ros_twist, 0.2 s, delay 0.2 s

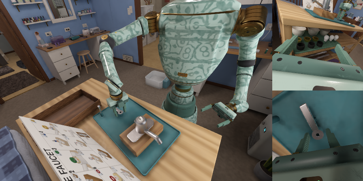R 496 -268 29, 1 0 -100, -87 49 -1, 47. L 270 210 -26, 74 -67 -7, -67 -74 6, 110. Base. Camera 867 89 567, -67 -42 -61, -47 88 -8

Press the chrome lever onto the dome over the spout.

right_twist: {linear: {x: 0.004, y: 0.000, z: 0.003}, angular: {x: 0.00, y: 0.01, z: -0.04}}
right_gripper: {position: 0.047}
left_twist: {linear: {x: 0.000, y: 0.000, z: 0.000}, angular: {x: 0.00, y: 0.00, z: 0.00}}
left_gripper: {position: 0.110}
cmd_vel: {linear: {x: 0.000, y: 0.000}, angular: {z: 0.00}}
